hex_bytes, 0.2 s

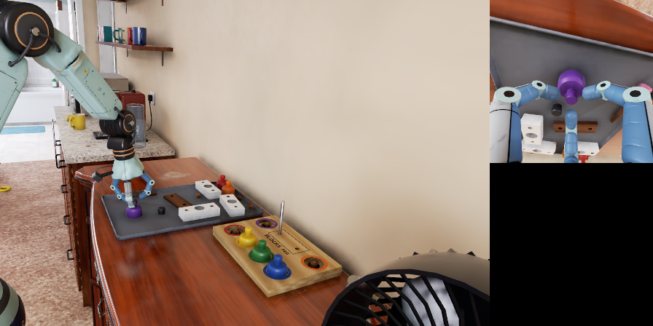R -308 472 1042, 13 99 9, -17 -7 98, 35, tips 0 -26 133, 23 13 133, -22 12 132. Base. Camera 1480, 2 30 95, 100 -6 0

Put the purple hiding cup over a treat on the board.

8187F9862800800800BFB800800800800800800800800800800800800
